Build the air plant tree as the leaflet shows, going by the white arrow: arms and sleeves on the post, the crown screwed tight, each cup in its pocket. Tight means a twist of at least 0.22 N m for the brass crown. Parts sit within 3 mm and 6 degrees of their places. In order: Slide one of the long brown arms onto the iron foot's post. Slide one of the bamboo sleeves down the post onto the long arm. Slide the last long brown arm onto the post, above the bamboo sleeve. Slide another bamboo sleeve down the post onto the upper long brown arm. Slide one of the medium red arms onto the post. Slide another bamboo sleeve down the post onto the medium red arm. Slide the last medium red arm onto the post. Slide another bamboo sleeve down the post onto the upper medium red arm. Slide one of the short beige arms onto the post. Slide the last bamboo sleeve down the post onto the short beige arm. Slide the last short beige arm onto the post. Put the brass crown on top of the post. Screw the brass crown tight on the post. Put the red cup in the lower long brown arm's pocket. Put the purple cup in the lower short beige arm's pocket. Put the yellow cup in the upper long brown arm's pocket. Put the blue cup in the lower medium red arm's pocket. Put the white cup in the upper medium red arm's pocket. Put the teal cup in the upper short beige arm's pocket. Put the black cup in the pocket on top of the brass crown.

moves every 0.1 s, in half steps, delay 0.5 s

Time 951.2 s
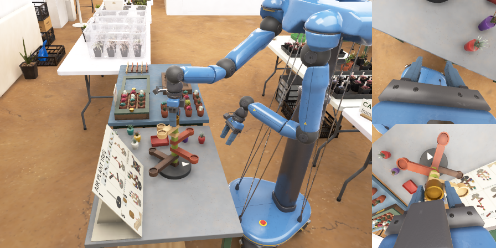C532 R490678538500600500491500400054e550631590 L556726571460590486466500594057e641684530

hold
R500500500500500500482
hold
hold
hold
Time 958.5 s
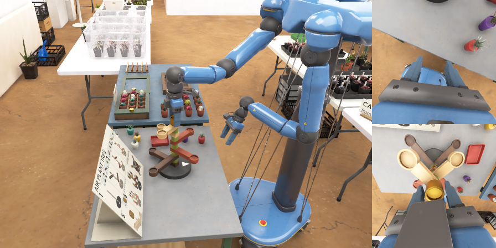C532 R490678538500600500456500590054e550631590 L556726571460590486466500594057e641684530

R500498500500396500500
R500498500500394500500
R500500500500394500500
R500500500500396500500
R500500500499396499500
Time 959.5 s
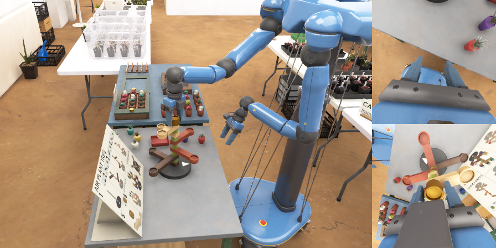C532 R490678538500600500437500423054e550631590 L556726571460590486466500594057e641684530

R500500500500434500500
R500500500500462500500
hold
hold
R501498499500500500482
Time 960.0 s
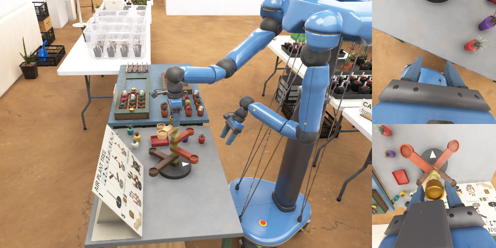C532 R490678538500600500528500404054e550631590 L556726571460590486466500594057e641684530

hold
hold
hold
hold
hold
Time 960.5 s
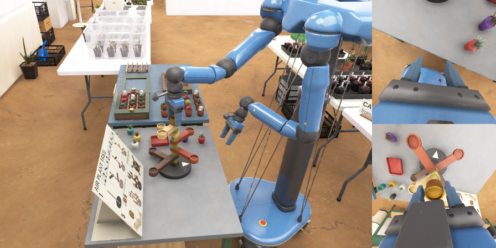C532 R490678538500600500550500414054e550631590 L556726571460590486466500594057e641684530

hold
R501500501500500500490
hold
hold
hold
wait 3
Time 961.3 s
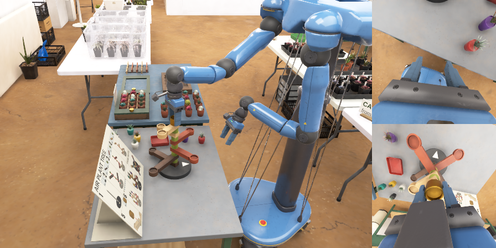C532 R490678538500600500551500414043e550631590 L556726571460590486466500594057e641684530

R500500500500520500500
R500500500500544500500
R500500500500564500500
R500500500500580500500
R500500500500594500500
R500500500500600500500
R501500499500602500500
R501500499500604500500
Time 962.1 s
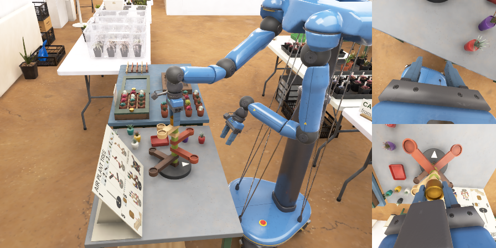C532 R490678538500600500530500405043e550631590 L556726571460590486466500594057e641684530

R501500499500604500500
R501500499500604500500
R501498499500604500500
R500498500501604499500
R500498500501604499500
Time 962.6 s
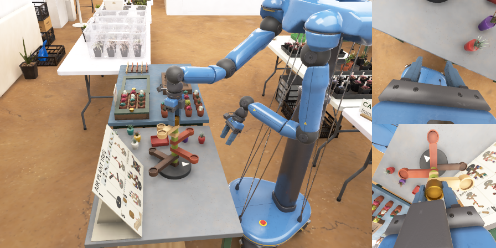C532 R490678539500600500435500424043e550632590 L556726571460590486466500594057e641684530

R499498499500604500500
R499498499500604500500
R499498499500604500500
R499498499500604500500
R499498499500604500500
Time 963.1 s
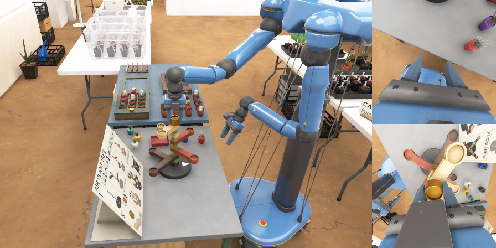C532 R490678539500600500401500513043e550632590 L556726571460590486466500594057e641684530

R499498499500604500500
R499498499500604500500
R499498499500604500500
R499498499500604500500
R497498500500604500500
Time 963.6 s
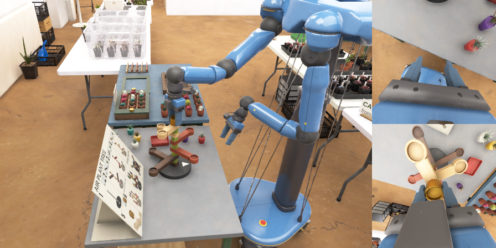C532 R490678539500600500448500585043e550632590 L556726571460590486466500594057e641684530

R499498501500604500500
R499498501500604500500
R499498501500602500500
R499498501500604500500
R499498501501604499500
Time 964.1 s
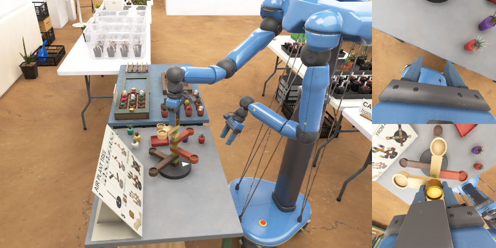C532 R490678538500600500552500585043e550632590 L556726571460590486466500594057e641684530

R500498500501604499500
R500498500500600500500
R500498500500586500500
R501498501500566500500
R501498501500538500500
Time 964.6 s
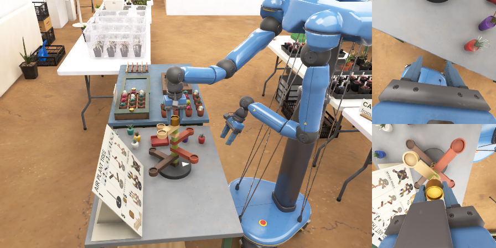C532 R490678538500600500600500504043e550632590 L556726571460590486466500594057e641684530

hold
hold
hold
R501498501500500500511
hold
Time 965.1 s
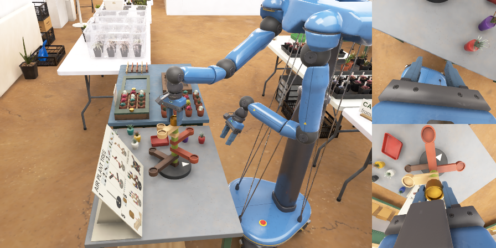C532 R490678538500600500579500438043e550632590 L556726571460590486466500594057e641684530

R501500501
R500500500500496500500
R500500500500486500500
R500498500500472500500
R500500500500446500500
R500500500500420500500
R500500500500406500500
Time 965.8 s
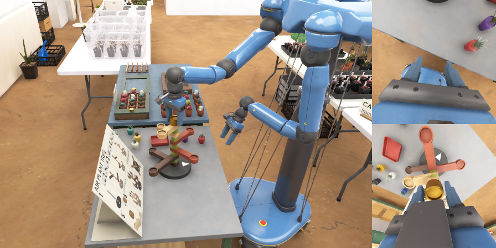C532 R490679538500600500578500438054e550632590 L556726571460590486466500594057e641684530

R500498500500400500500
R500498500500396500500
R500498500500394500500
R501500499500394500500
R503500500499396499500
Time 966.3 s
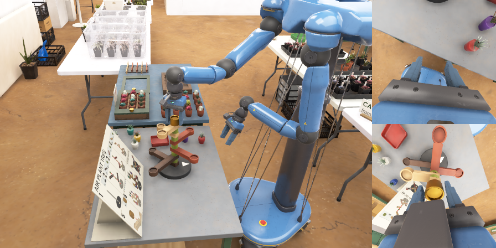C532 R490679538500600500597500474054e550632590 L556726571460590486466500594057e641684530

R501500501499396499500
R499500501500396500500
R500500500500396500500
R500498500500394500500
R500498500500394500500
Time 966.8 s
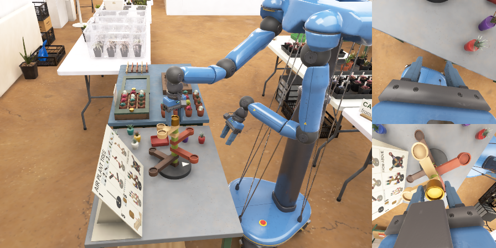C532 R490678538500600500575500566054e550631590 L556726571460590486466500594057e641684530

R500498500500396500500
R500500500500396500500
R501500501500396500500
R501500501500396500500
R500500500500394500500
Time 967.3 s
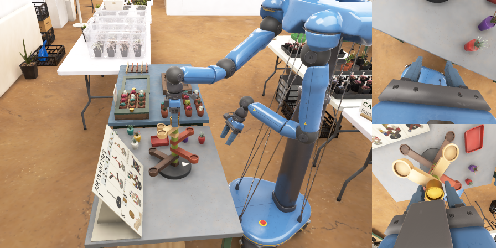C532 R490679538500600500475500597054e550631590 L556726571460590486466500594057e641684530

R500498500500394500500
R500498500500396500500
R500500500500396500500
R501500499499396499500
R501498499499396499500
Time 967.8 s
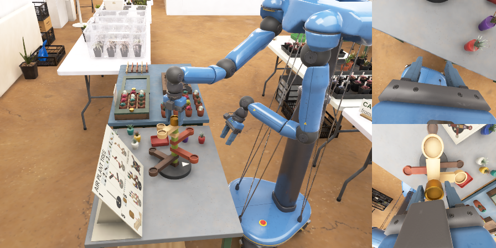C532 R490679538500600500405500531054e550631590 L556726571460590486466500594057e641684530

R500498500499396501500
R501500501499396501500
R501500501500396500500
R500500500500394500500
R500500500500398500500
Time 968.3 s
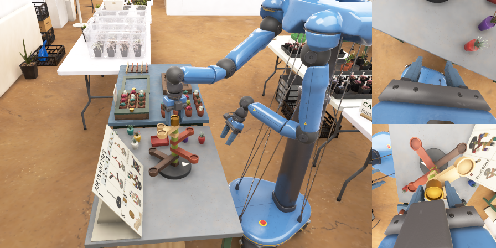C532 R490679538501600500417501445054e550631590 L556726571460590486466500594057e641684530

R500500500500414500500
R500498500500434500500
R500498500500462500500
hold
hold
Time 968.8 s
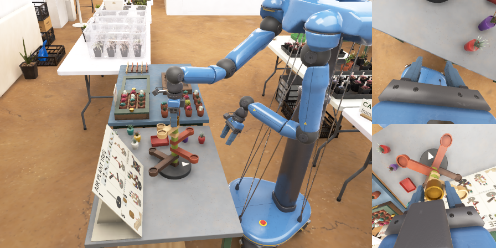C532 R490679538500600500511500401054e550632590 L556726571460590486466500594057e641684530

R500500500499500501482
hold
hold
hold
hold
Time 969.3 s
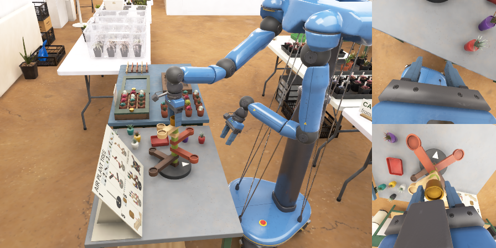C532 R490678538501600500550500414054e550631590 L556726571460590486466500594057e641684530

hold
R501500501501520499500
R501500501501544499490
R501500501500564500500
R500500500500580500500
R500500500500592500500
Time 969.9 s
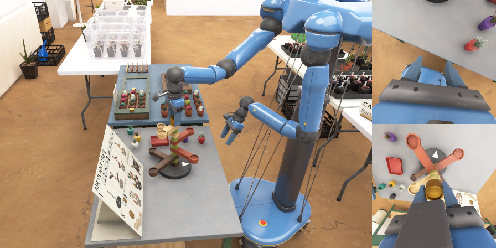C532 R490678538500600500551500414043e550632590 L556726571460590486466500594057e641684530

R500500500500600500500
R501500499500604500500
R501500499500604500500
R501498499500604500500
R501498499500604500500
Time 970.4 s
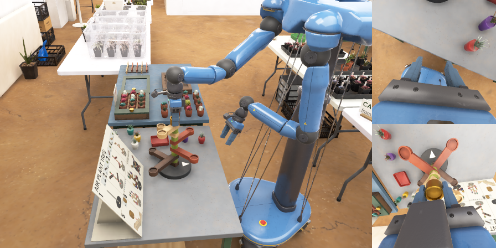C532 R490679538500600500498500400043e550632590 L556726571460590486466500594057e641684530

R501498499500604500500
R500498500500604500500
R500498500500602500500
R500498500500604500500
R499498499500604500500
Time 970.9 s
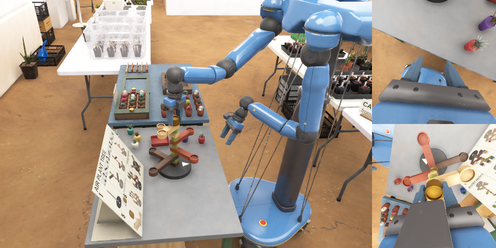C532 R490679539500600500415500447043e550632590 L556726571460590486466500594057e641684530

R499498499500604500500
R499498499500604500500
R499498499500604500500
R499498499500604500500
R499498499500604500500
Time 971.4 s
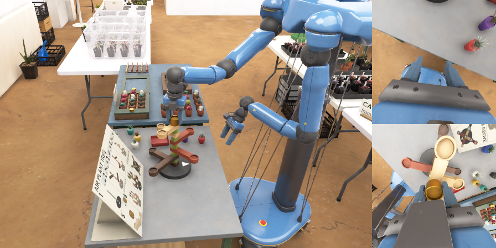C532 R490679539500600500409500542043e550632590 L556726571460590486466500594057e641684530

R499498499500604500500
R499498499500604500500
R499498499500602500500
R499498501500604500500
R499498501500604500500
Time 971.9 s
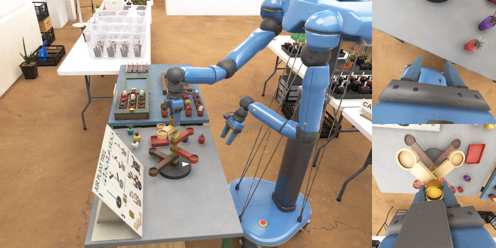C532 R490679538500600500476500597043e550632590 L556726571460590486466500594057e641684530

R499498501500604500500
R500498500500604500500
R500498500500604500500
R500498500500602500500
R500498500500600500500
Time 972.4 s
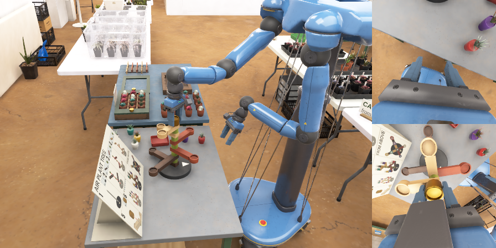C532 R490679538500600500575500567043e550632590 L556726571460590486466500594057e641684530

R500498500500586500500
R500498500500566500500
R501498501500538500500
hold
hold
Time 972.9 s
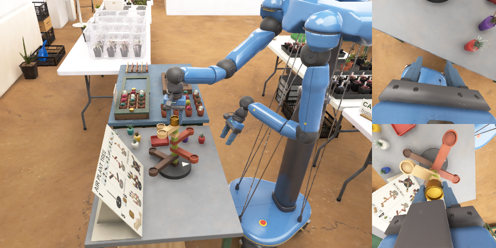C532 R490679538500600500597500475043e550632590 L556726571460590486466500594057e641684530

R501498501500500500511
hold
hold
R500500500500498500500
R500500500500486500500
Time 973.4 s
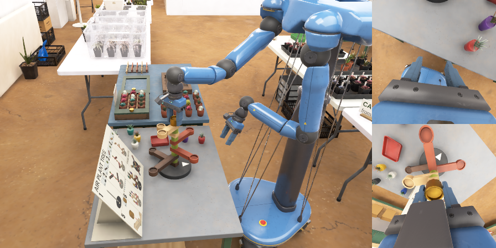C532 R490679538500600500579500438043e550632590 L556726571460590486466500594057e641684530

R501498501500468500500
R501498501500442500500
R500500500500418500500
R500500500500404500500
R500500500500396500500
R500500500500392500500
R500500500500390500500
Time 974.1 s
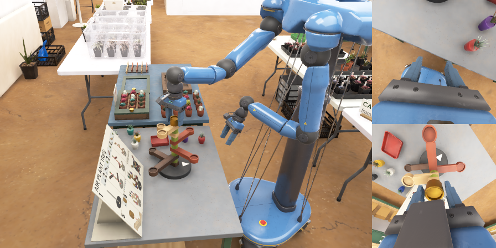C532 R490679538500600500585500448054e550632590 L556726571460590486466500594057e641684530

R500498500500390500500
R500498500500390500500
R500500500500392500500
R501500501500392500500
R501498501500390500500
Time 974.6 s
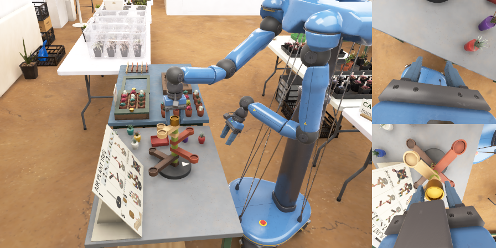C532 R490679538500600500589500545054e550632590 L556726571460590486466500594057e641684530

R501500499500390500500
R501500499500392500500
R500500500500392500500
R500500500500390500500
R500498500500390500500
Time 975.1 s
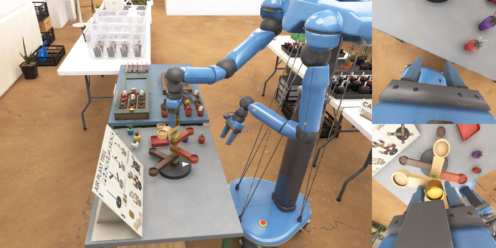C532 R490679538500600500506500600054e550632590 L556726571460590486466500594057e641684530

R500498500500392500500
R501498501500392500500
R501500501500390500500
R500500500500390500500
R500500500500392500500
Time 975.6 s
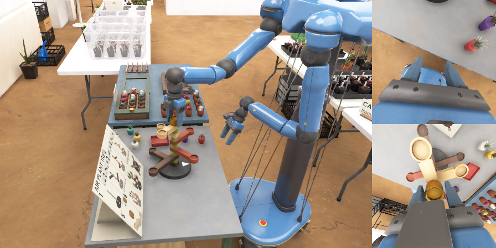C532 R490679538500600500423500563054e550632590 L556726571460590486466500594057e641684530

R500498500499392501500
R500498500499392501500
R500500500500394500500
R500500500500408500500
R500500500500430500500
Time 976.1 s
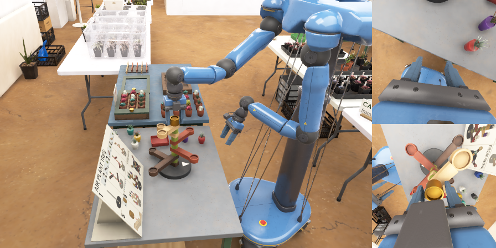C532 R490679538501600500406501465054e550631590 L556726571460590486466500594057e641684530

R500500500500462500500
R500498500500488500500
hold
R501500501500500500482
hold
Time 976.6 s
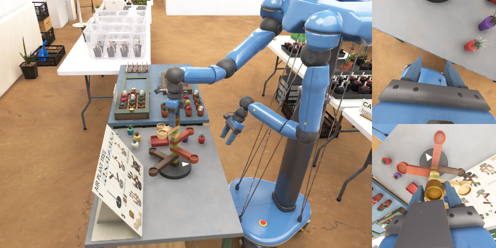C532 R490679538500600500483500401054e550632590 L556726571460590486466500594057e641684530

hold
R500498500
hold
hold
hold
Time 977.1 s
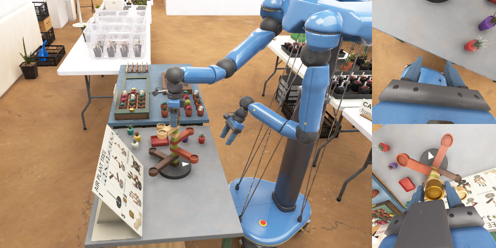C532 R490679538500600500494500400054e550632590 L556726571460590486466500594057e641684530

hold
R500498500500522500490
R500498500500548500500
R500498500500574500500
R500498500500594500500
R500498500500604500500
R500498500500606500500
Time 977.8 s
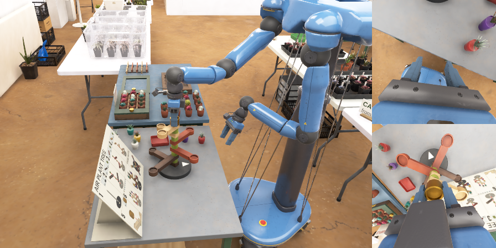C532 R490679538500600500492500400043e550632590 L556726571460590486466500594057e641684530

R500498500500604500500
R500498500500604500500
R500498500501604499500
R500498500501604499500
R500498500501606499500
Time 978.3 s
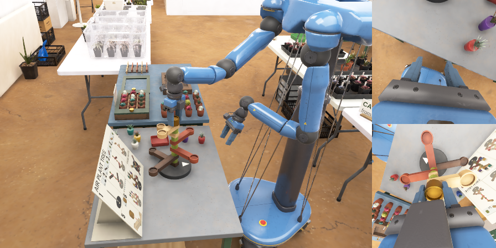C532 R490679538500600500422500437043e550632590 L556726571460590486466500594057e641684530

R500498500500606500500
R500498500500606500500
R500498500500606500500
R500498500500606500500
R500498500500604500500
